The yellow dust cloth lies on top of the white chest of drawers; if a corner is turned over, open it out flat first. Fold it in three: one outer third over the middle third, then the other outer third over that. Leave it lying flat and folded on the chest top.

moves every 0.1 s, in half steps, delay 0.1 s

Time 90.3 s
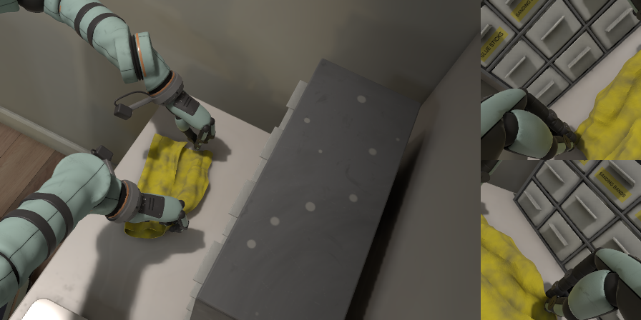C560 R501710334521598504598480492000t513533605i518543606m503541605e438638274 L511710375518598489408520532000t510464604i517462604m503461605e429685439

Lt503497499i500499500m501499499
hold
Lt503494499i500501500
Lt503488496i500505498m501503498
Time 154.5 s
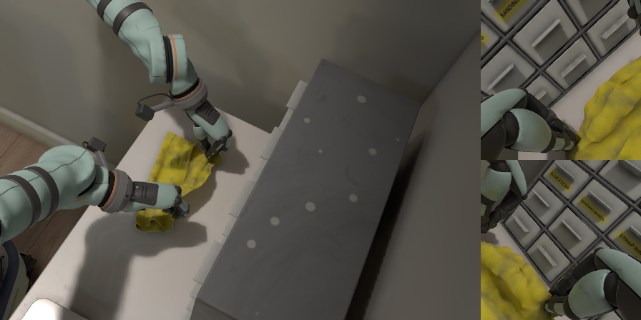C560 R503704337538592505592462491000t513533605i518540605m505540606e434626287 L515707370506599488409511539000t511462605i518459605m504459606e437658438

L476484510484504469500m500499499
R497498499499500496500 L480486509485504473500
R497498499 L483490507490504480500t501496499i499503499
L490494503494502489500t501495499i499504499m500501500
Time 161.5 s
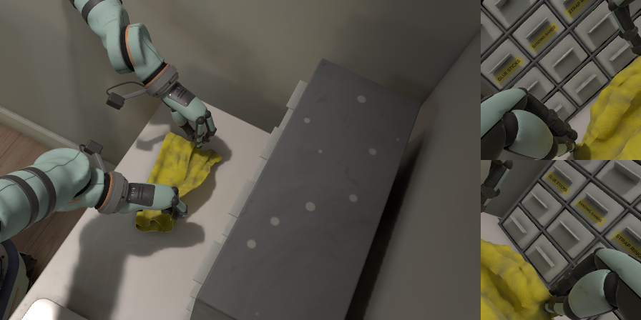C560 R502704337541591505591459492000t513533605i518540605m505540606e434626287 L511704372529592475416537540000t511465604i519458605m503458605e429662447

hold
hold
hold
hold
hold
hold
hold
hold
hold
hold
hold
hold
hold
hold
hold
hold
hold
Lt500497499
hold
hold
hold
hold
hold
hold
hold
Li500498500
hold
hold
hold
hold
hold
hold
hold
hold
hold
hold
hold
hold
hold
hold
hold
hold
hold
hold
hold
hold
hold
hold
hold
Li500499500
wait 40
Lt501497499
hold
hold
Lt500497499
hold
Lt501496499
hold
hold
hold
Lt500497499
hold
hold
hold
hold
hold
Lt501497499
hold
hold
hold
Li500501499
hold
hold
Li500499500
hold
hold
Lt500497499
hold
Li501498500
L503496495504498507500t501503500i502493501m500496500
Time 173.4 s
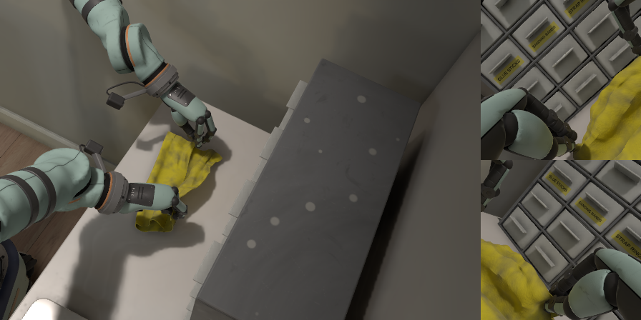C560 R502704337541591505591459492000t513533605i518540605m505540606e434626287 L511704372529592475416537540000t511465604i518460605m503458605e429662447

L509498489511496515500t500514500i501483502m500490500
L515498483517494522500t500521500i501478501m500482500
L519498481519494528500t500519500i500480499m500481500
L519498481520494529500t501511500i499487499m500487500
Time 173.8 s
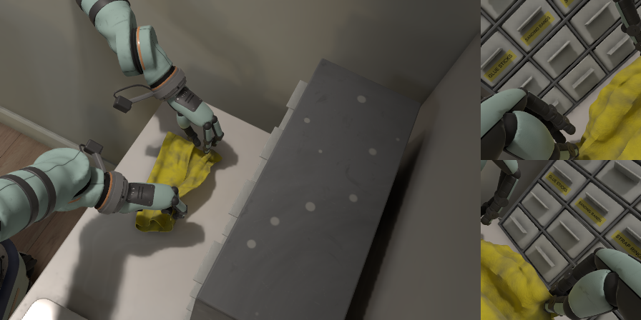C560 R502704337541591505591459492000t513533605i518540605m505540606e434626287 L514705370517597484411522540023t511480604i520443607m503446605e436658439

L519498481522494531500i499494499m500493500
L514504485520496531500
L507512489517498533500i499500500
L504516492515500533500
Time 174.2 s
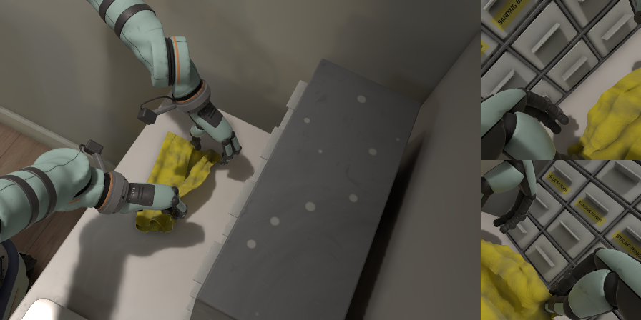C560 R502704337541591505591459492000t513533605i518540605m505540606e434626287 L517707368493600499408494538039t512487604i519434605m503436605e444655425

L504516492515500533500t501499500i499501500
L500522494511500528500
L496526495509500520500
L495516497506500511500
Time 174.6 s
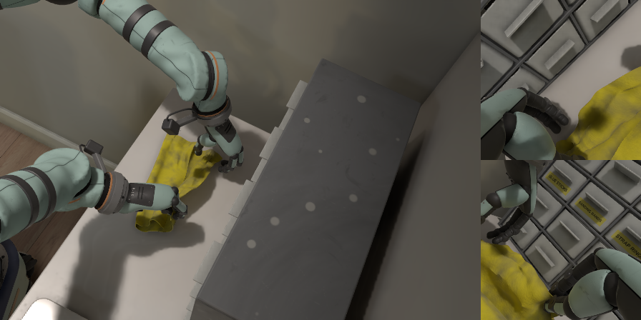C560 R502704337541591505591459492000t513533605i518540605m505540606e434626287 L517712367470595508412469536039t513486604i518435606m503435605e449657413

hold
hold
L497496499
hold
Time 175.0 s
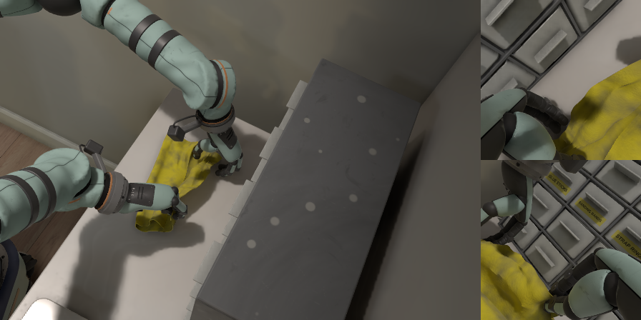C560 R502704337541591505591459492000t513533605i518540605m505540606e434626287 L517713367467594510413466536038t513486604i518435606m503435605e450658412

Lt500498500i500503500m500502500
L492498496t500492500i500508500m500508500
L487500493t500494500i500506500m500506500
L484500497t500495499i500503499m500502499
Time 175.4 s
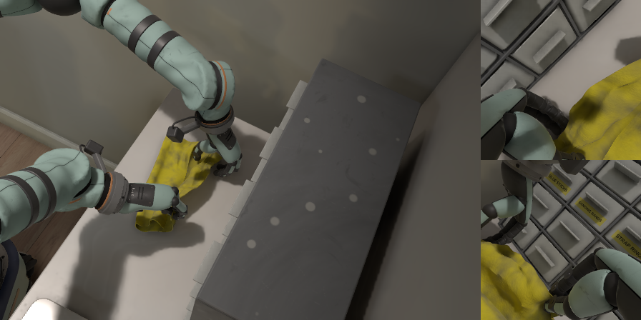C560 R502704337541591505591459492000t513533605i518540605m505540606e434626287 L516714366467594510413466536027t513481604i518441606m503441605e449658413

L481498500t500499500i500502500m500502500
L480496498t500497500i500505500m500505500
L485494498i500504500m500504500
L487490500t500496500i500503500m500504500
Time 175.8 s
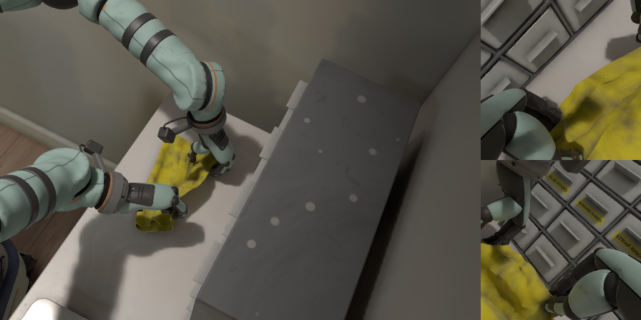C560 R502704337541591505591459492000t513533605i518540605m505540606e434626287 L513714366467594510413466536021t513478604i518445605m503445605e449657416

L490484501499500496500i500502500m500501500
L490480503498500494500t501492498i500506498m500503499
L490480503498500492500t500501500i500501500m501500500
L494486500t500496499i500503499m500502499
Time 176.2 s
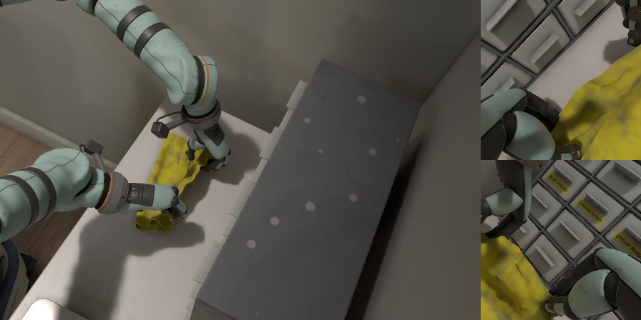C560 R502704337541591505591459492000t513533605i518540605m505540606e434626287 L511711367472596508412471536013t513474604i518449605m504447605e447655420

Lt499502501i500497501m500499501
Lt500499500i500501500m500501500
Lt500502501i500497501m500499501
hold
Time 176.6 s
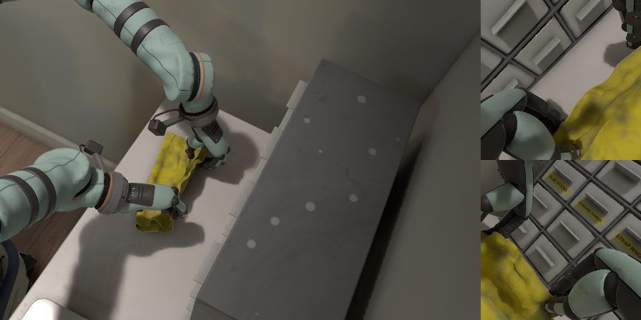C560 R502704337541591505591459492000t513533605i518540605m505540606e434626287 L511711367472596508412471536014t513474604i518448605m503447605e447655420

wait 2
Lt500497500i500503500m500503500
L501496497t500494500i500506500m500506500
L503496497
L501496497t500495500i500506500m500506500
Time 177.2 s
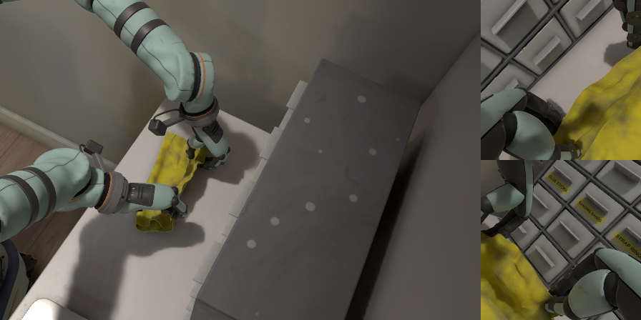C560 R502704337541591505591459492000t513533605i518540605m505540606e434626287 L512711367471595508412470536007t513471605i518451606m503451606e447655419

L501498497t500495500i500506500m500506500
L501498497t500495500i500506500m500506500
L499496498t500495500i500507499m500506500
L497494499499500498500t500494500i500507498m500506499
